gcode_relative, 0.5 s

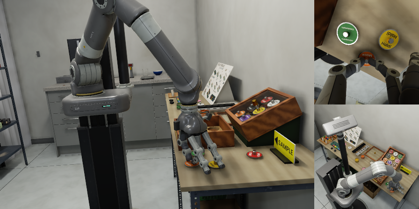R 366 413 32, 0 0 -100, 88 47 0, 7, tips 0 -16 175, 30 120 161, 0 14 177, -30 120 161. Base. Camera 1210 282 439, -97 2 -23, 4 100 -8

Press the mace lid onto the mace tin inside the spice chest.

G91 G1 X-3.0 Y1.1 Z28.2 A0.0 B0.0 C0.7 S0.0
M100 (thumb) 0.0 2.2 -1.3
M100 (index) 0.0 -11.0 7.4
M100 (middle) 0.0 -2.6 -2.1
M100 (ring) 0.0 -12.2 8.0
